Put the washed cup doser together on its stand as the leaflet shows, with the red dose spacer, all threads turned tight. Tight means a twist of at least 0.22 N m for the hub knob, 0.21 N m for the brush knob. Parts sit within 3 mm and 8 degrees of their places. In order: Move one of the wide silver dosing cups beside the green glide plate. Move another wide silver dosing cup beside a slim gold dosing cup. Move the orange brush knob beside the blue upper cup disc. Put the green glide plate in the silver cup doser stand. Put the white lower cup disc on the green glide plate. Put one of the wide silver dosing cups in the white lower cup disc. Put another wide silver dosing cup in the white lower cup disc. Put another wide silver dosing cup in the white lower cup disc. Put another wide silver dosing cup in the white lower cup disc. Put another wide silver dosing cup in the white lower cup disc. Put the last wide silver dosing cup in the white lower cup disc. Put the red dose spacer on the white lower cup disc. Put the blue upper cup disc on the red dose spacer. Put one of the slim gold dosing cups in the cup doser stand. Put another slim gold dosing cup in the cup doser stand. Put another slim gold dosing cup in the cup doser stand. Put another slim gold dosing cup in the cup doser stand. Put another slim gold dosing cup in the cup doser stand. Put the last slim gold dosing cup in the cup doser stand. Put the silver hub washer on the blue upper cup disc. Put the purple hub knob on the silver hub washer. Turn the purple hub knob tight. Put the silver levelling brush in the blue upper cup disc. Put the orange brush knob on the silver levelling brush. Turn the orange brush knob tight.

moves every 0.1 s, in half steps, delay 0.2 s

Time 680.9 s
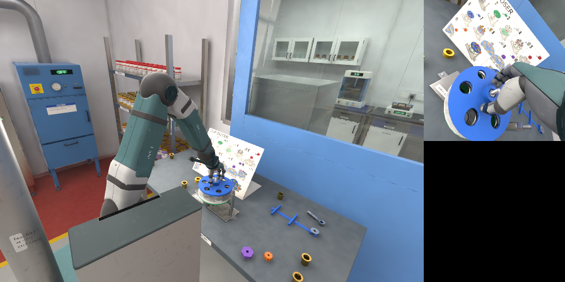C523 R512644460500600500556500583056t515511625i521582625m504582625e467524387

R500466500
R498452499
R498446499
R499452502
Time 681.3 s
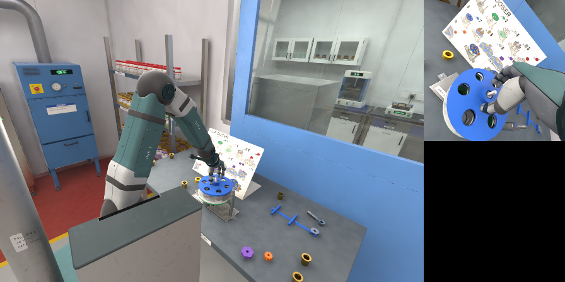C523 R512639460500600500556500583056t515511625i521582625m504582625e464522383

R499466502
R502482501
hold
R500498500
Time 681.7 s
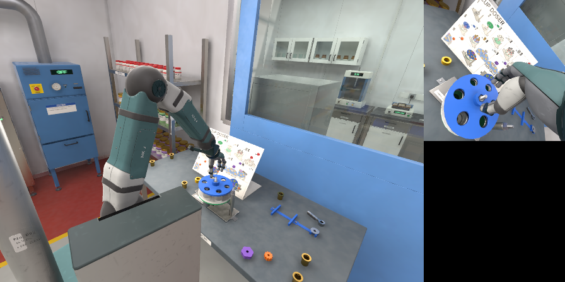C523 R511630460500600500556500583056t515511625i521582625m504582625e461520379

hold
hold
Rt500498500i500504501m500495499
Rt500491501i498512501m500482489
Rt500483500i496518500m501468472
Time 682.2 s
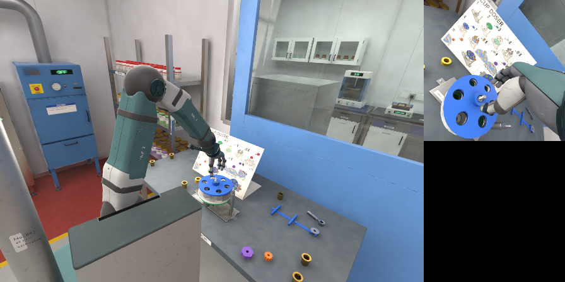C523 R511629460500600500556500583056t515511625i521582625m504582625e461520378

Rt500481498i495518497m502468460
Rt500486497m501481463
Rm500493479
Rt500497499m501499491
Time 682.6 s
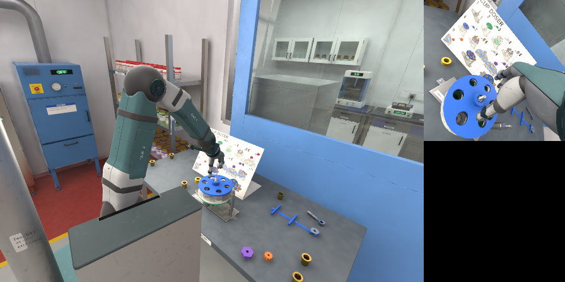C523 R511630460500600500556500583067t515491624i516601625m505544584e461520378

Rm501500496
R499502502t500508502i499497500
R483510512500494500500t500518502i499489500m500500499
R466522526500490500500i500491500
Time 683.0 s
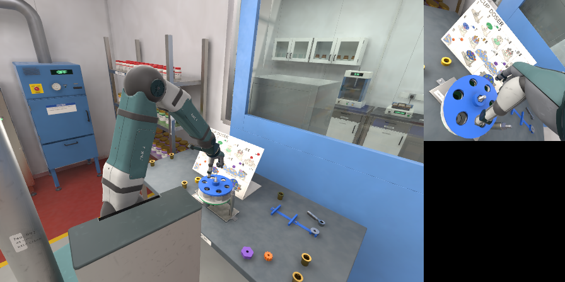C523 R511630460500600500556500583069t515488623i515601625m506543575e461520378

R442540543500484500500t500512500i500494499
R422552558500478500500t500510500i500493499
R408560567500474500500t500504500i500490500
R402562571500474500500t500504500i500496500
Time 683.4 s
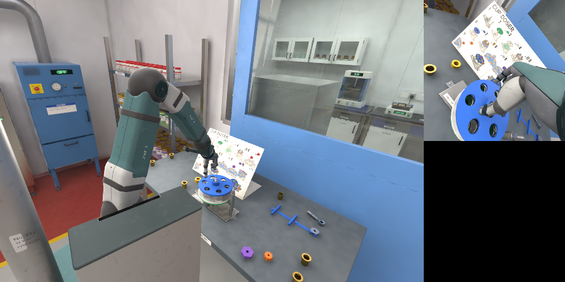C523 R503636466500600500548500588045t515507625i515590626m506543574e461521383

R399562572502474501500t500499500
R399564572502476501500t500505500i500496500m500500499
R407570565502478501500t500502500i500497500m500501500
R419574554502482501500t501505500i501494500m500500499
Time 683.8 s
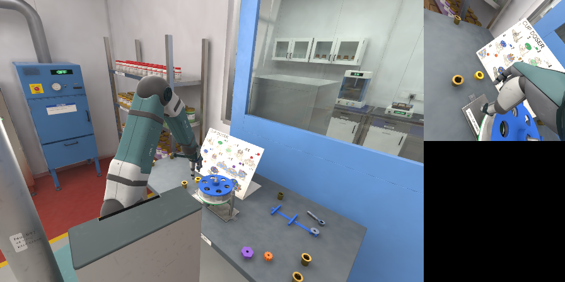C523 R484649481500600499531501595038t515510625i515584626m506543574e461527397

R442566539502488501500t500501500i500500499m500500501
R466552521502494501500i500501500
R482530509t500499500
hold
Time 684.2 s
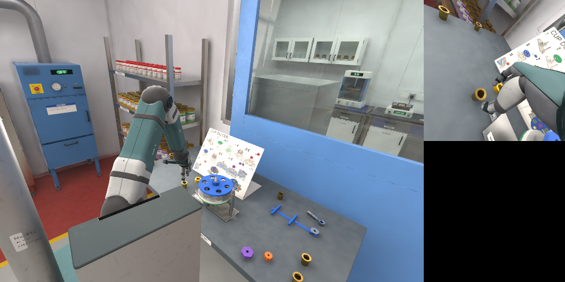C523 R469664491500600500519500598032t515514625i515580625m506544574e458538414

R497502501500500500500
hold
Rt500505500i500495500
R500508500
R500520500t500505500i500495500
